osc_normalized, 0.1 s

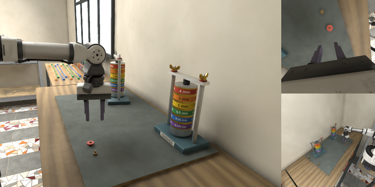R 686 -251 961, 0 1 -100, -100 -2 0, 39. Base. Camera 698 -916 1264, 21 93 -30, 98 -20 5

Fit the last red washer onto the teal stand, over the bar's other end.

[-0.024, -0.059, -0.039, 0.000, 0.000, 0.000, 0.29, 0.000, 0.000, 0.000]
